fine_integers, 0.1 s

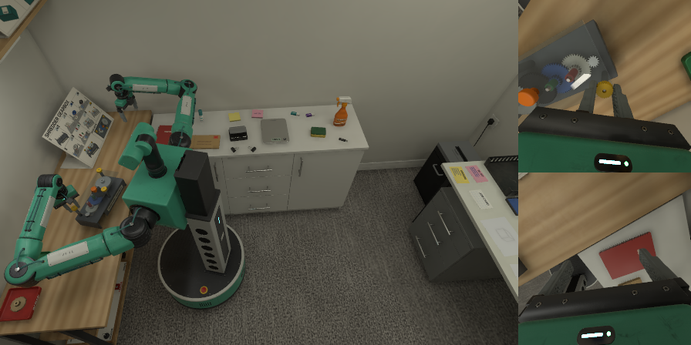R 457 -463 214, 1 0 -100, -8 -100 0, 110. L 481 145 140, 0 -1 -100, 57 82 -1, 26. Base. Camera -552 720 1406, 13 -60 -79, -98 -20 0
45683,-46288,21425,-31373,1202,-84,11000,48081,14479,13966,9406,29970,-104,2585,0,0,0

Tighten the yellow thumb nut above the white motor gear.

45706,-46276,21430,-31373,1202,-84,11000,48233,14596,13898,9387,29908,-24,4085,-1,-13,0
